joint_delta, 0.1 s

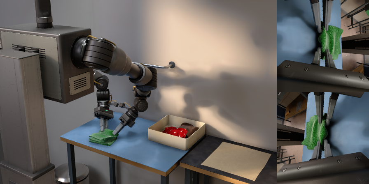R joints 63 4 -106 46 -64 36 33, 438 -38 833, -53 45 -72, 85 27 -45, 10. L joints 68 5 -119 54 -50 41 49, 436 41 832, -53 -42 -74, -85 22 48, 15. Torso joints 877. Base. Camera -898 -1089 1640, 79 53 -32, 56 -83 -1

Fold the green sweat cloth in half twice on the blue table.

R499503502505501496501536 L501503502506501493501531 B500500500
